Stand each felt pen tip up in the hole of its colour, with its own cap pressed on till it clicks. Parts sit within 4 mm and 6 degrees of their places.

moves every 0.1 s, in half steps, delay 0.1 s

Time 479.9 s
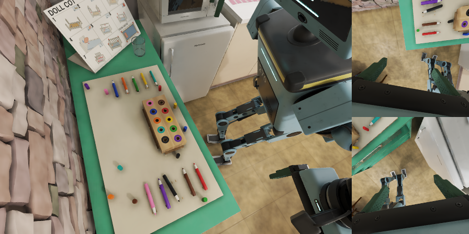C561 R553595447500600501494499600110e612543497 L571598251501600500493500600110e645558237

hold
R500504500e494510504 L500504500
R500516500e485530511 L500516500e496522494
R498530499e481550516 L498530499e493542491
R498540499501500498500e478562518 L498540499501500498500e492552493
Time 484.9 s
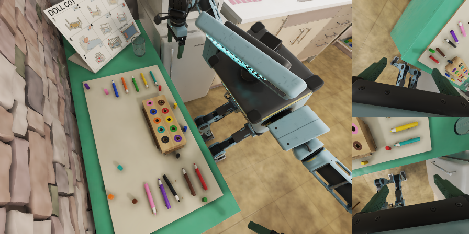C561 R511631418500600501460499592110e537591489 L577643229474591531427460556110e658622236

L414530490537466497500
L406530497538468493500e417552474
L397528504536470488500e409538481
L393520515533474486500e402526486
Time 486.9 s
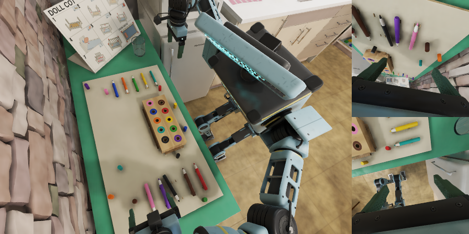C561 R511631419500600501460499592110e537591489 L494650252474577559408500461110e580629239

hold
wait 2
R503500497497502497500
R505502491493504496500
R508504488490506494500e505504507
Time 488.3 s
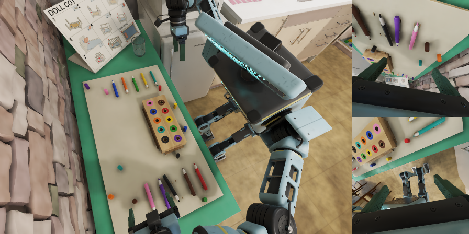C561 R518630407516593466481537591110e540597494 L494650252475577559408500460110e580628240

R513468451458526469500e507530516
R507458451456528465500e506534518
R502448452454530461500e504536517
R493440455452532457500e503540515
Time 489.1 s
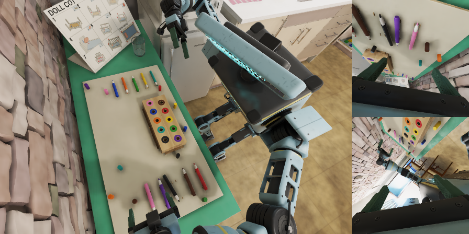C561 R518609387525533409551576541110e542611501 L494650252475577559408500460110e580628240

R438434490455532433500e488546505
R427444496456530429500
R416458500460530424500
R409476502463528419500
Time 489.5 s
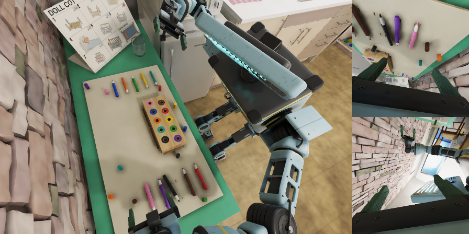C561 R505594384507491401589546502110e540621502 L494650252475577559408500460110e580628240

R407496502468526418500
R408520498473524414500
R413544492478520411500
R422566484484518411500e464534480 Le501500498
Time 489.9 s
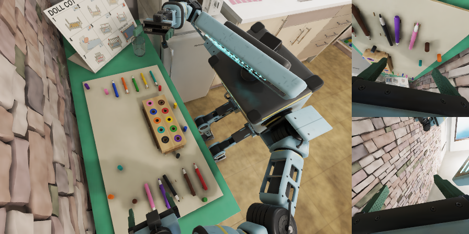C561 R485593385475472407596482479110e535628500 L494650252475577559408500460110e580628240

R433584477492518410500e461522481
R445604469498516404500e460518476
R464622465503514406500e456516468
R482622466510514414500e459508471
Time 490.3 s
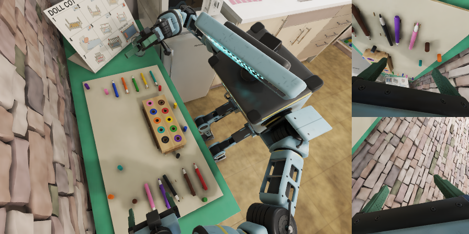C561 R470610380451492413559424473110e527634496 L494650252475577559408500460110e580628240

R497618466515514421500e456502465
R510612469521514426500e452498457
R518604473526516433500e451494456
R521590478529518441500e450482450
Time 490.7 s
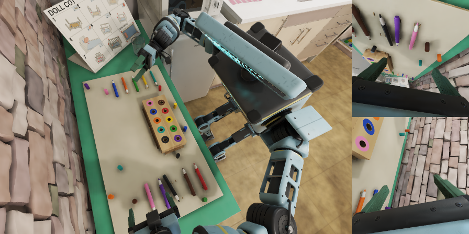C561 R468633373448527419508407463110e517636488 L494650252475577559408500460110e580628240

R523578488534520447500e451474446
R523566498536524454500e456466444
R522556505539526463500e458462444
R520542517541526470500e466454448
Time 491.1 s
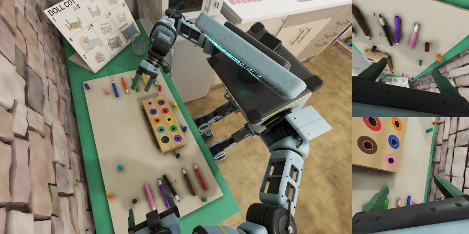C561 R472652369458565437463424446110e507630477 L494650252475577559408500460110e580628240

R521532528543528476500e472450450
R520522538544528482500e479448451 Le500500500
R518516547546528486500e485448456
R517506551545526491500e490452460
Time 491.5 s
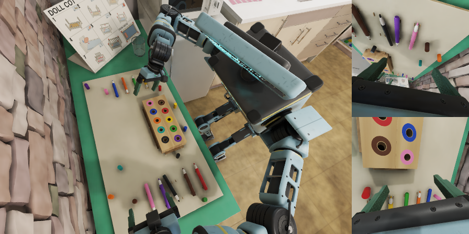C561 R477662375466590474435457437110e500620466 L494650252475577559408500460110e580628240

R517498554544524495500e494452464
R516490558542524496500e499454467
R515482557540524499500e502454470
R514478554538522501500e504458474
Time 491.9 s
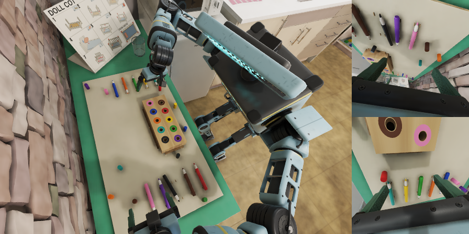C561 R481662385468595507423478440110e499609458 L494650252475577559408500460110e580628240

R513474550534520503500e507460477
R512474547531518503500e507466482
R512474542527516502500e507470485
R510476535524512502500e506476484
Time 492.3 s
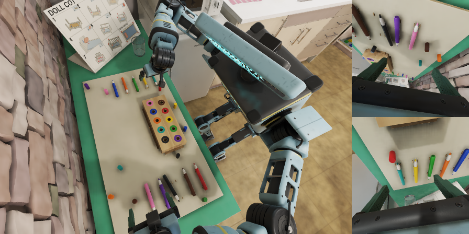C561 R484657397471588537414493450110e500601453 L494650252475577559408500460110e580628240

R508476528521510502500e506478487
R508480522516510503500e506482490
R506484518513508503500e505484494
R502488513509504502500
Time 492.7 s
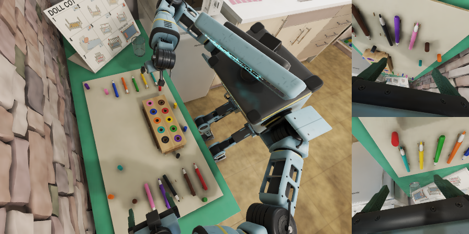C561 R486652405474579555409499459110e502596450 L494650252475577559408500460110e580628240

R500494506504502501500
R502500501
hold
hold
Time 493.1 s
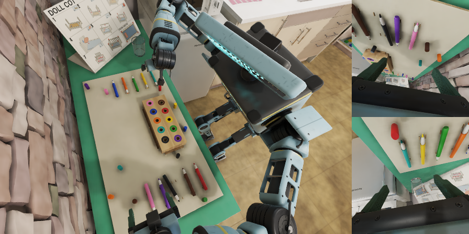C561 R487650407475577559408500461110e502595450 L494650252475577559408500460110e580628240

R500512500500500500460 L500512500500500500460
R500528500500500500460 L500528500500500500460
R498546499500500500460 L498546499500500500460
R498556499500500500460 L498556499500500503460
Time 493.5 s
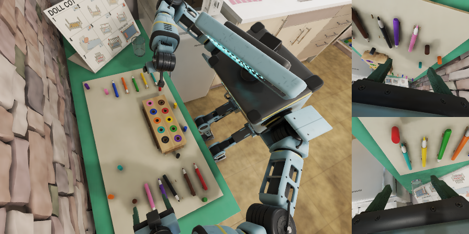C561 R487654406475577559408500461089e502596449 L494654252475577559408500460079e580630239

R500550500498500499460 L500550500500500503461e512518492
R500536500498500499466 L501534498500500500500e504506495
R500518500500500500500 L500514500e500504500
hold
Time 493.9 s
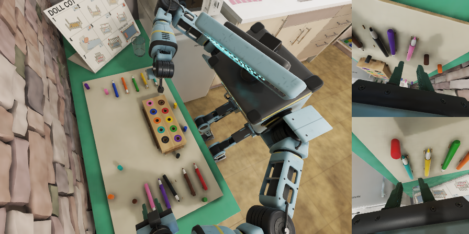C561 R486663406475577559408500461038e499601448 L494663252474576559408500460033e582634238

hold
hold
R500502500 L500502500
R499506502 L500506503
R499510504500498500500 L500510503
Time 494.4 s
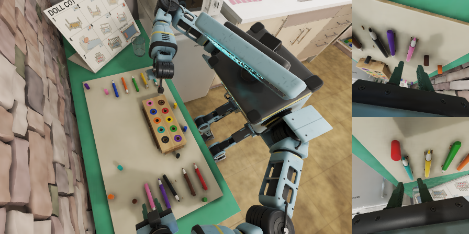C561 R486664406475577559408500461033e499601448 L494664252474577559408500460033e582634238

R500510503 L500510503
R499510502 L500510503500498500500
R499512502 L502510501
R499512502500498500500e500500497 L502510501
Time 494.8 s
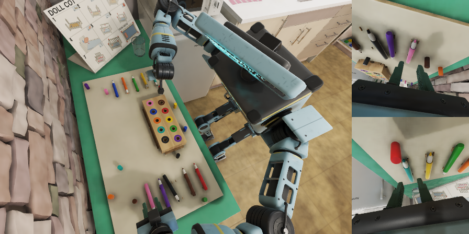C561 R486667407475577559408500460033e498602448 L494666253474577559409500459033e583636238

R499512502 L500510503
R499510502 L500510503
R500510503 L500510503
R500510503 L500510503
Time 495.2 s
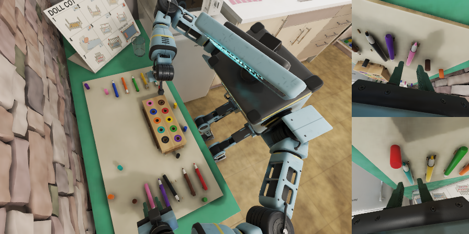C561 R486669407474577559409500460033e498603448 L494669254474576559409500459033e583637238

R499510502 L500510503
R499512502 L500510503
R499512502 L499510502
R499510502 L499510502
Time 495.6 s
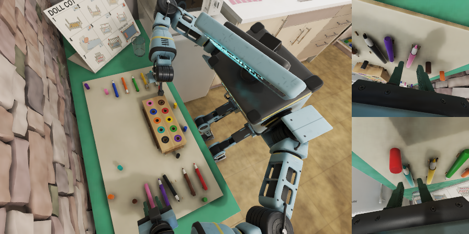C561 R486672408474577559409500460033e498604448 L494671254474577559409500459033e584638238

R499510502 L499510502
R499512502 L499510502
R500512503 L499510502500498500500
R500510503 L499510502
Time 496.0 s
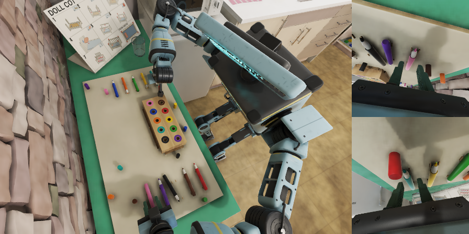C561 R486674408474577559409500460033e497606448 L494673254474577559409500459033e584639238

R500510500 L502512501
R500510500 L500512503
R500500500 L500500500
hold
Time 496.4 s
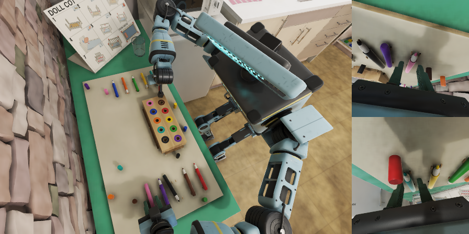C561 R486675408474576559409500460033e497607448 L494675255473577559409500459033e584640238

hold
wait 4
L500502500
L500506500
L499510502
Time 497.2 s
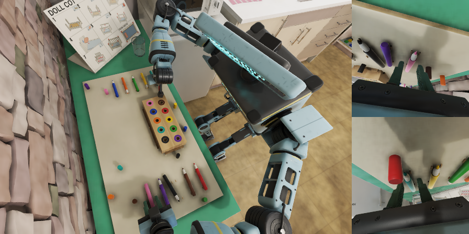C561 R486675408474577559409500460033e497607448 L494675255473577558409500459033e584640238

L499510502
L499508502
L499508502
L499510502
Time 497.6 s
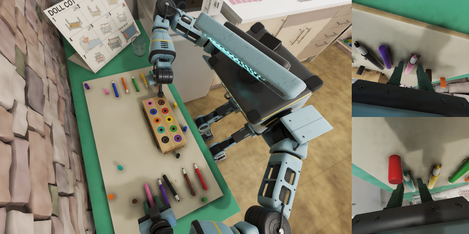C561 R486675408474577559409500460033e497607448 L494677255473577559409500459033e584641238

L499510502
L500500500
hold
hold
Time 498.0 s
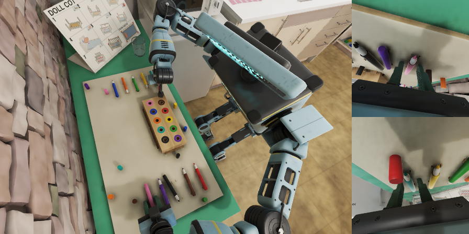C561 R486675408474577559409500460033e497607448 L494677255473576559409500459033e584641238

hold
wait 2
R500498500500500500467
R500496500
hold
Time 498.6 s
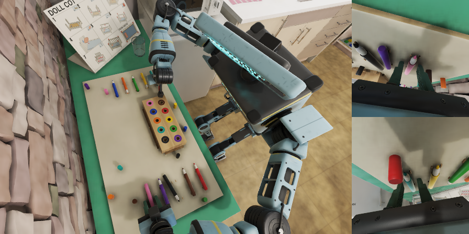C561 R486675408474577559409500460026e497607448 L494677255473577559409500459033e584641238

R500498500
R500492500497502500500
R501482498494504500500
R501466493489508504500
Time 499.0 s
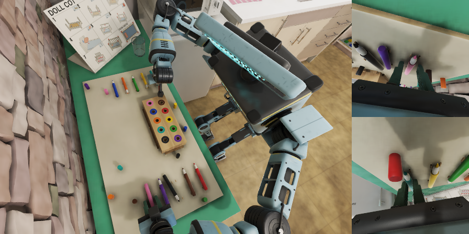C561 R486675408474577559409500460013e497606449 L494677255473577559409500459033e584641238

R503452484481512504500
R507440470471518507500
R510432454461522509500e520470520
R513430435454528511500e518468510
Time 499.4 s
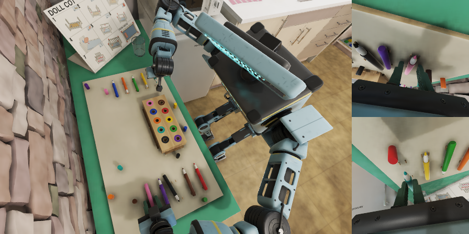C561 R487664405476584548405491469013e500603453 L494677255473577559409500459033e584641238

R515432421450532510500e509484502
R517440412448532511500e498500496
R518450408447532513500e491510489
R516464401446534512500e487512481
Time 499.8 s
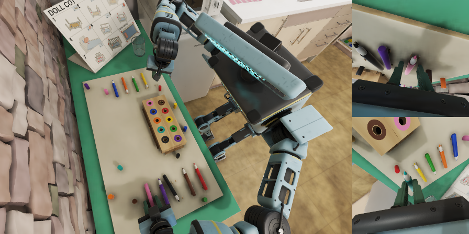C561 R490649388477595520403477497013e502599454 L494677255473577559409500459033e584641238

R517478394446534512500e481520473
R519488391444532513500e480522462
R520496386444532513500e477526449
R519498385444534513500e479520441
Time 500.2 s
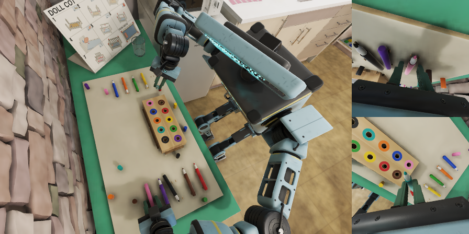C561 R494643365468594487409474532013e498602447 L494677255473577559409500459033e584641238

R517496386444534513500
R518496392447532513500
R517500399450530513500
R513506417457524511500
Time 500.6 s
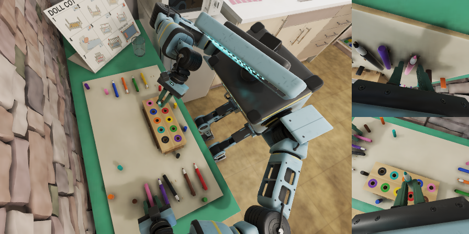C561 R498642341454580461423486562013e495605433 L494677255473577558409500459033e584641238

R509512440467518508500e498510446
R504514467479512506500
R502512486489506504500
R498508496
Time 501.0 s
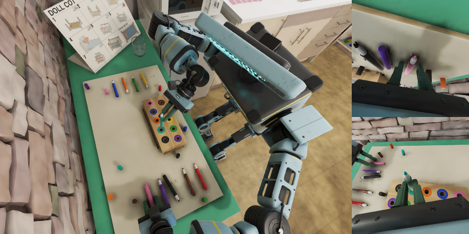C561 R500644327443565450434499575013e494607421 L494677255473577559409500459033e584641238

R500504500
hold
hold
hold
R498504499
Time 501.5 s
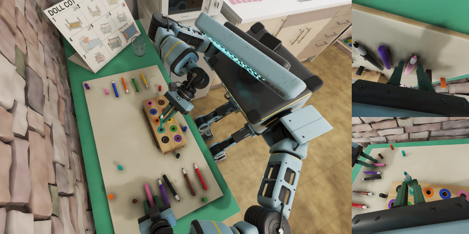C561 R500645326442564450434500575013e493608421 L494677255473577559409500459033e584641238

R498508499
R500510497
R501512498
R500512500
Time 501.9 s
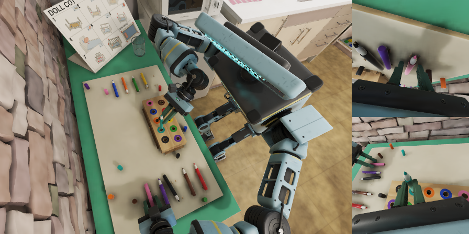C561 R500646326442564450434500575013e493609420 L494677255473577558409500459033e584641238

R500510500
R498510499
R500512497
R501510498
